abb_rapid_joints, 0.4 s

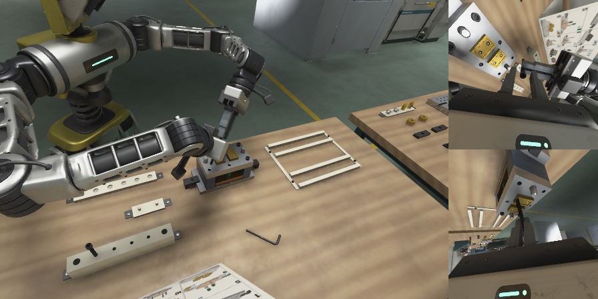R joints 84 34 -79 87 -67 64 -43, 500 -18 174, 0 69 -72, -100 0 0, 5. L joints 87 34 -78 86 115 -66 -132, 500 17 200, 0 -69 -72, 0 -72 69, 29. Torso joints 408. Base. Camera 696 -438 627, -27 66 -70, 89 45 8
T_ROB_R: MoveAbsJ [83.8,34.2,-78.5,86.7,-67.0,63.5,-43.2], vmax, fine, tool0;
T_ROB_R: g_MoveTo 4.9;
T_ROB_L: MoveAbsJ [87.2,33.6,-78.4,85.7,114.9,-65.9,-132.2], vmax, fine, tool0;
T_ROB_L: g_MoveTo 29.1;
Set_torso [408.4];
Set_base [0.0,0.0,0.0];

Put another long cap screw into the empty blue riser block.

T_ROB_R: g_MoveTo 0.0;
T_ROB_L: MoveAbsJ [87.2,33.6,-78.4,85.8,114.8,-65.9,-132.2], vmax, fine, tool0;
T_ROB_L: g_MoveTo 0.2;
